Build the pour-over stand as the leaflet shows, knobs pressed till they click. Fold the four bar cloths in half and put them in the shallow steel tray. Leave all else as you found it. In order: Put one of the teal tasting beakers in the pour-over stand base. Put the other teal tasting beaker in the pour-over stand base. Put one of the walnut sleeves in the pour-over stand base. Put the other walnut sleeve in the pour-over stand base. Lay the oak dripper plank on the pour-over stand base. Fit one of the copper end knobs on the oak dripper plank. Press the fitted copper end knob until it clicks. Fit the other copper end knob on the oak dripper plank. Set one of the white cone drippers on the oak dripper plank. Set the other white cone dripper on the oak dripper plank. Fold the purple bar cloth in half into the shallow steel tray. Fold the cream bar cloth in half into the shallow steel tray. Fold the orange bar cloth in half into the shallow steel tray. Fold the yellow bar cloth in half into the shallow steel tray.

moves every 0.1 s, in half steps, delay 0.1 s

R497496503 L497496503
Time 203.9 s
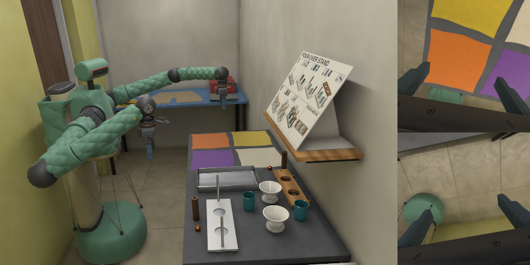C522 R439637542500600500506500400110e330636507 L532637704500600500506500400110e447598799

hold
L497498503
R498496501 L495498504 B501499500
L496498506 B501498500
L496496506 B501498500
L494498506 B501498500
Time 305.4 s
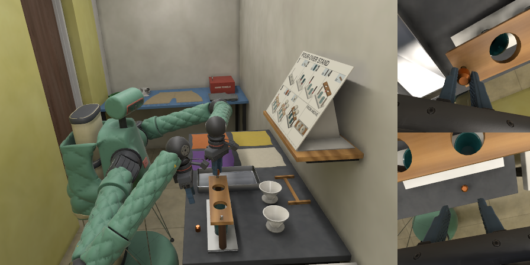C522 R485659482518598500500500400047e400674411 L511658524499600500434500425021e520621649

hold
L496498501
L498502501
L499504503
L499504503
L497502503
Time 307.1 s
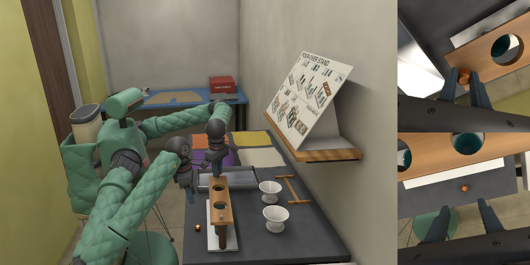C522 R485659482518598500500500400047e400674411 L511660524500600500434500425021e521623649

hold
L497498503
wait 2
L497500503
L497502503
L497502503
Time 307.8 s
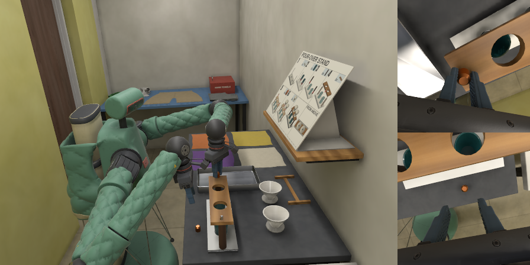C522 R485659482518598500500500400047e400674411 L511661524500600500434500425021e521623649

L497502503
hold
hold
L497504503
L497506503
L497508503
L497510503
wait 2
L497512503
L497514503
L497516503
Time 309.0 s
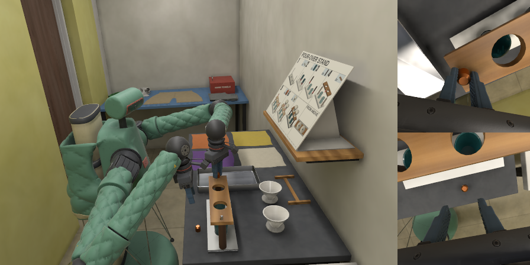C522 R485659482518598500500500400047e400674411 L511661524500600499434499425021e521623649

L497516503
L497514503
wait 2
L497514503
L497516503
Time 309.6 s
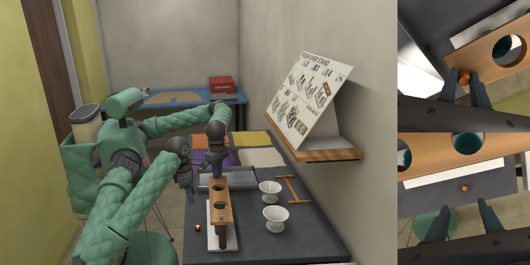C522 R485659482518598500500500400047e400674411 L511662524500600499434500425021e521624649

L497518503
hold
L499516503
hold
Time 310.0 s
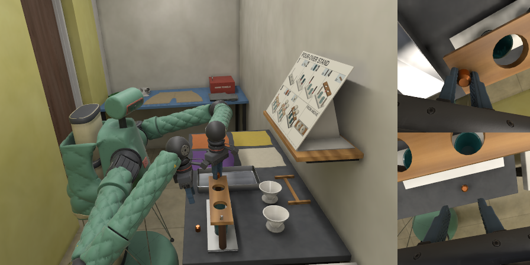C522 R485659482518598500500500400047e400674411 L511663524500600500434500425021e521624649

hold
R499496503 L499508503500500500510
L499504503500500500508
L499500503
L499496503
